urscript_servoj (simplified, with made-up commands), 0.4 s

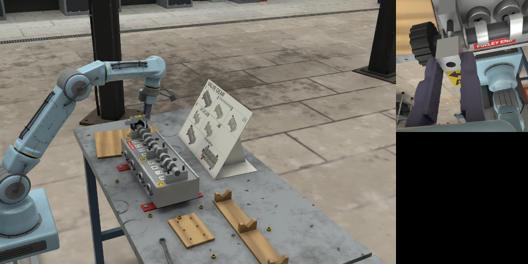R joints -12 36 -3 60 -37 118 150, 607 106 209, -21 -1 -98, -1 -100 1, 19. Torso joints 437. Base. Camera 71 -1447 922, 40 81 -43, 90 -44 1
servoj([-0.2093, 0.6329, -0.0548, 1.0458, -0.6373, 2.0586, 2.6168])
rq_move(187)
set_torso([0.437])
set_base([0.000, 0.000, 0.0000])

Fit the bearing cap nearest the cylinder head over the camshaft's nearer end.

servoj([-0.2072, 0.6299, -0.0515, 1.0917, -0.5918, 1.9909, 2.6479])
rq_move(255)
set_base([0.000, 0.000, -0.0001])
